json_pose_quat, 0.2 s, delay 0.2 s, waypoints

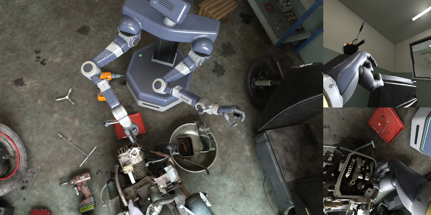R 612 -33 359, 69 58 -43, -51 -4 -86, 8, tips 14 34 124, 25 60 125, 5 55 123, -10 43 56, -22 41 51. L 453 484 677, 66 75 4, 41 -32 -86, 12, tips 18 -28 106, 17 -66 108, 6 -43 74, -10 -40 66, -22 -39 60. Base. Camera 881 62 1641, -38 1 -92, -24 97 11
{"right": {"position": [0.612, -0.033, 0.359], "rotation": [0.510, -0.706, 0.468, -0.149], "gripper": 0.008, "thumb": [0.014, 0.034, 0.124], "index": [0.025, 0.060, 0.125], "middle": [0.005, 0.055, 0.123], "ring": [-0.010, 0.043, 0.056], "little": [-0.022, 0.041, 0.051]}, "left": {"position": [0.453, 0.484, 0.677], "rotation": [0.582, -0.692, 0.063, -0.424], "gripper": 0.012, "thumb": [0.018, -0.028, 0.106], "index": [0.017, -0.066, 0.108], "middle": [0.006, -0.043, 0.074], "ring": [-0.010, -0.040, 0.066], "little": [-0.022, -0.039, 0.060]}, "base": [0.000, 0.000, 0.000]}

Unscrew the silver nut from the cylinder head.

{"right": {"position": [0.614, -0.034, 0.358], "rotation": [0.511, -0.703, 0.471, -0.150], "gripper": 0.014, "thumb": [0.014, 0.033, 0.124], "index": [0.025, 0.062, 0.125], "middle": [0.005, 0.061, 0.125], "ring": [-0.011, 0.042, 0.057], "little": [-0.021, 0.040, 0.053]}, "left": {"position": [0.454, 0.484, 0.676], "rotation": [0.584, -0.693, 0.063, -0.418], "gripper": 0.013, "thumb": [0.018, -0.027, 0.106], "index": [0.017, -0.067, 0.108], "middle": [0.006, -0.044, 0.073]}, "base": [0.000, 0.000, -0.001]}
